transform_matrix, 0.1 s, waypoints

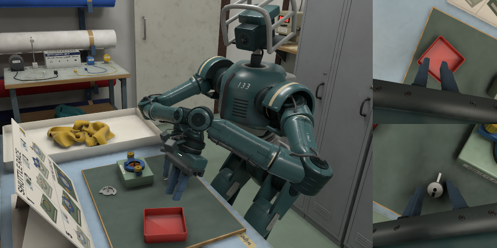R 390 58 36, 32 24 -92, 57 -82 -2, 46. L 508 296 148, 37 5 -93, 15 -99 1, 22. Base. Camera 847 957 659, -45 -80 -39, -88 48 3
right matrix: 0.755 0.571 0.322 0.390 0.518 -0.820 0.243 0.058 0.403 -0.016 -0.915 0.036; gripper: 0.046
left matrix: 0.918 0.145 0.370 0.508 0.137 -0.989 0.049 0.296 0.373 0.006 -0.928 0.148; gripper: 0.022
base: 0.000 0.000 0.000

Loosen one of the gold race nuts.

right matrix: 0.755 0.571 0.323 0.390 0.518 -0.821 0.242 0.058 0.403 -0.015 -0.915 0.044
left matrix: 0.917 0.141 0.373 0.508 0.133 -0.990 0.048 0.296 0.376 0.006 -0.927 0.148
base: -0.001 0.000 0.000
